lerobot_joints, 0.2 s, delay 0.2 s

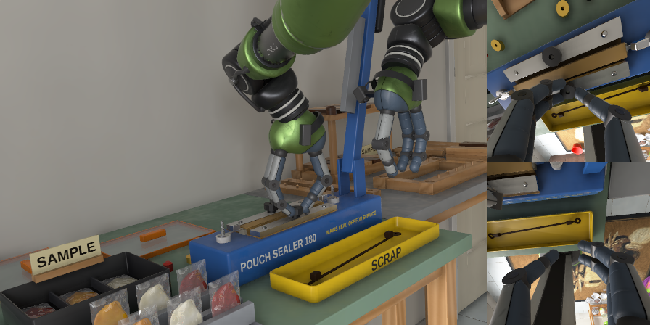R joints -5 -20 107 40 -85 91, 328 -131 132, 0 0 -100, 0 -100 0, 28, tips 0 -23 145, 12 22 146, -12 22 146. L joints -25 7 73 35 -83 82, 435 3 82, 4 9 -100, -46 -88 -10, 11, tips 0 16 143, 12 -13 145, -12 -12 145. Torso joints 830. Base. Camera -113 570 292, 75 -64 -17, -66 -75 -9
{"right_j1.pos": -4.5, "right_j2.pos": -19.9, "right_j3.pos": 106.9, "right_j4.pos": 40.2, "right_j5.pos": -84.9, "right_j6.pos": 91.4, "right_grip.pos": 22, "right_thumb_x.pos": 0.0, "right_thumb_y.pos": -23.3, "right_thumb_z.pos": 145.1, "right_index_x.pos": 11.5, "right_index_y.pos": 22.0, "right_index_z.pos": 146.5, "right_middle_x.pos": -11.5, "right_middle_y.pos": 21.9, "right_middle_z.pos": 146.3, "left_j1.pos": -24.8, "left_j2.pos": 7.1, "left_j3.pos": 72.5, "left_j4.pos": 34.8, "left_j5.pos": -82.9, "left_j6.pos": 82.1, "left_grip.pos": 9, "left_thumb_x.pos": 0.0, "left_thumb_y.pos": 15.8, "left_thumb_z.pos": 143.2, "left_index_x.pos": 11.5, "left_index_y.pos": -12.8, "left_index_z.pos": 145.3, "left_middle_x.pos": -11.5, "left_middle_y.pos": -12.4, "left_middle_z.pos": 145.3, "t1.pos": 830.0, "forward.pos": 0.0, "left.pos": 0.0, "turn_left.pos": 0.0}

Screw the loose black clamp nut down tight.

{"right_j1.pos": -4.5, "right_j2.pos": -19.9, "right_j3.pos": 106.8, "right_j4.pos": 40.2, "right_j5.pos": -84.9, "right_j6.pos": 91.4, "right_grip.pos": 23, "right_thumb_x.pos": 0.0, "right_thumb_y.pos": -23.6, "right_thumb_z.pos": 145.2, "right_index_x.pos": 11.5, "right_index_y.pos": 22.4, "right_index_z.pos": 146.5, "right_middle_x.pos": -11.5, "right_middle_y.pos": 22.3, "right_middle_z.pos": 146.4, "left_j1.pos": -24.7, "left_j2.pos": 7.2, "left_j3.pos": 72.6, "left_j4.pos": 34.8, "left_j5.pos": -83.2, "left_j6.pos": 81.8, "left_grip.pos": 14, "left_thumb_x.pos": 0.0, "left_thumb_y.pos": 19.8, "left_thumb_z.pos": 143.3, "left_index_x.pos": 11.5, "left_index_y.pos": -16.5, "left_index_z.pos": 145.6, "left_middle_x.pos": -11.5, "left_middle_y.pos": -16.8, "left_middle_z.pos": 145.4, "t1.pos": 830.1, "forward.pos": -0.1, "left.pos": 0.1, "turn_left.pos": 0.0}
